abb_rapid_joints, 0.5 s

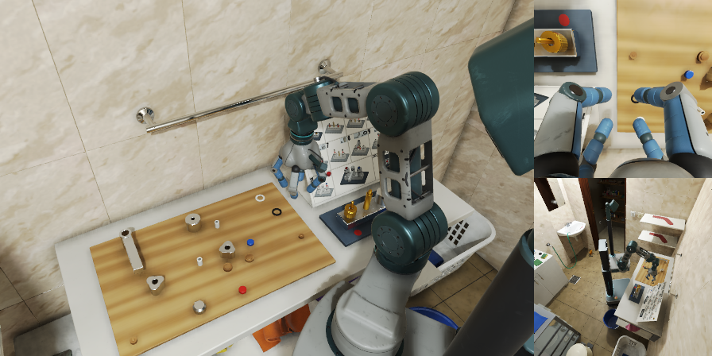R joints 93 -67 13 112 0 56 -39, 363 -323 140, 0 0 -100, 98 22 0, 53, tips 0 -36 158, 36 0 157, 0 36 157, -36 0 158. Torso joints 595. Base. Camera 55 463 916, 34 -66 -67, -88 -47 2
MoveAbsJ [93.5,-67.0,12.9,111.5,0.4,55.6,-39.4], vmax, fine, tool0;
g_MoveTo 52.9;
Set_thumb [0.0,-35.9,157.6];
Set_index [35.8,0.0,157.2];
Set_middle [0.0,36.0,157.2];
Set_ring [-36.2,0.0,157.6];
Set_torso [594.7];
Set_base [0.0,0.0,0.0];

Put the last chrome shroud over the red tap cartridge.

MoveAbsJ [79.2,-66.1,19.9,104.5,0.1,55.6,-25.9], vmax, fine, tool0;
g_MoveTo 53.5;
Set_thumb [0.0,-35.8,157.6];
Set_index [35.1,0.0,157.2];
Set_middle [0.0,36.4,157.2];
